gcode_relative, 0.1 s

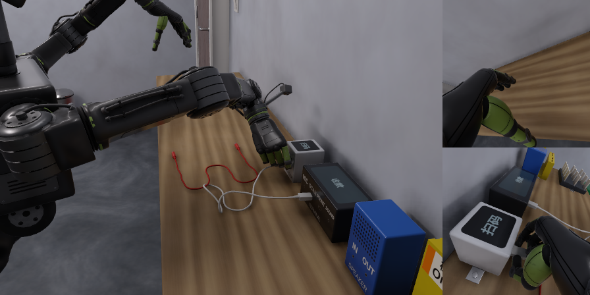R 615 -196 33, 30 -19 -93, -38 -92 7, 5, tips 13 33 106, 18 61 109, 6 45 63, -10 43 56, -22 42 51. L 516 271 286, 0 0 -100, -100 0 0, 96, tips 15 12 123, 21 -106 124, 4 -106 125, -13 -107 122, -28 -104 102. Base. Camera 11 -864 512, 47 77 -43, 85 -52 0

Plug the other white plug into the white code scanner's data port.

T1 G91 G1 X-0.9 Y0.6 Z-0.3 A-0.3 B0.1 C0.5 S0.0
T2 G91 G1 X0.5 Y-0.2 Z-0.1
